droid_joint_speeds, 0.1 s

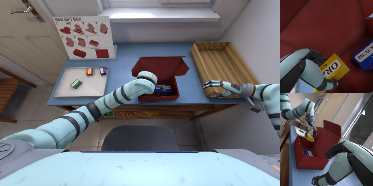R joints -12 58 18 104 147 -81 -36, 351 -363 904, 6 54 -84, 58 67 47, 59, tips 13 3 104, 18 75 105, 4 76 105. L joints 42 6 -49 111 49 -138 118, 420 -37 867, 1 -5 -100, -100 -8 -1, 40, tips 13 -13 104, 18 -65 105, 3 -66 105. Torso joints 237. Base. Head 0 56. Camera 129 -2 1341, 44 0 -90, 0 -100 0

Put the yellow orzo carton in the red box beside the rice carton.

[0.00, 0.00, 0.00, 0.01, 0.00, 0.00, 0.00, 0.27, 0.000, 0.000, 0.000, 0.000, 0.000, 0.000, 0.000, 0.000, 0.000, 0.14, 0.01, -0.04, -0.16, -0.03, 0.29, -0.15, 0.69, 0.000, 0.000, 0.000, 0.000, 0.000, 0.000, 0.000, 0.000, 0.000, 0.000, 0.000, 0.000, 0.00, 0.00, 0.00]
